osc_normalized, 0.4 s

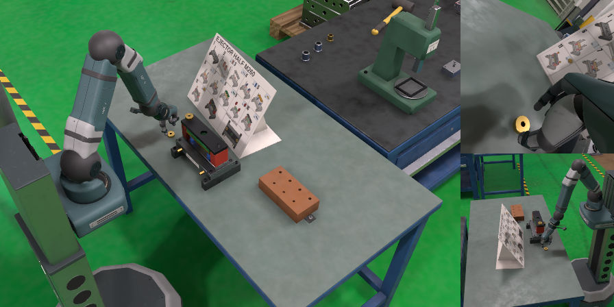R 477 211 48, 0 0 -100, 91 42 0, 26, tips 15 18 125, 15 75 125, 7 44 74. Base. Camera -210 -1077 1411, 42 55 -72, 79 -61 -1

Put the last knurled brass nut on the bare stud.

[-0.002, 0.000, -0.158, 0.000, 0.000, 0.000, 0.44, 0.000, 0.000, 0.000, 0.000, 0.000, 0.000, 0.000, 0.000, 0.000, 0.000, 0.000, 0.000]
